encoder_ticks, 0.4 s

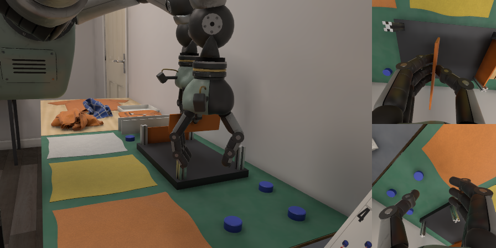R joints 145 76 -140 142 -83 9 6, 334 -351 145, 1 0 -100, -82 58 -1, 59, tips 0 -39 145, 23 38 147, 0 38 147, -23 38 147. L joints 114 1 -107 102 -69 20 101, 437 -66 153, 0 -1 -100, 0 100 -1, 0, tips 0 9 144, 23 -6 146, 0 -6 147, -23 -7 147. Torso joints 656. Base. Camera 65 -795 330, 44 87 -23, 90 -44 4
3697,2915,457,3665,1099,2154,2121,59,0,-39,145,23,38,147,0,38,147,-23,38,147,3343,2061,833,3204,1265,2271,3196,0,0,9,144,23,-6,146,0,-6,147,-23,-7,147,656,0,0,2048

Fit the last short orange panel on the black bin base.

3699,2914,459,3666,1099,2157,2122,59,0,-39,145,23,38,147,0,37,147,-23,38,147,3342,1935,839,3078,1266,2306,3205,0,0,-18,126,23,11,137,0,12,137,-23,10,138,655,0,0,2048
